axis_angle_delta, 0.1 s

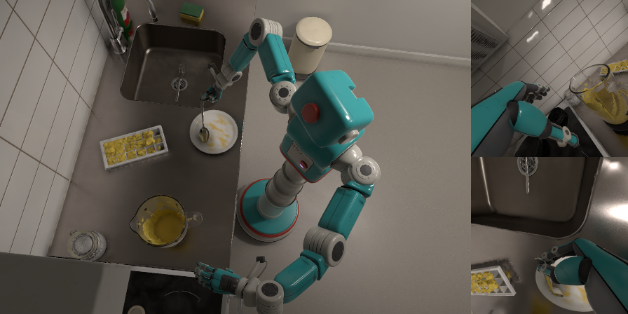R 139 -430 83, 96 -12 -26, -27 -6 -96, 0, tips 10 28 82, 17 33 83, 5 35 82, -6 28 37, -14 28 34. L 485 87 333, 10 -51 -86, -60 65 -46, 63, tips 10 8 81, 14 -69 82, 3 -70 83, -8 -70 80, -19 -69 68. Camera 484 107 1153, -26 -24 -94, -77 63 5

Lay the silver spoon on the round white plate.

right position: -0.1 -0.3 -1.8; rotation: 0.99 0.11 0.12 4.3; gripper: 0.0; thumb: 0.7 2.5 -1.5; index: -0.4 -1.1 -0.5; middle: -0.2 -1.4 -0.9; ring: 0.0 0.0 0.0; little: 0.0 0.0 0.0
left position: 0.1 0.0 0.0
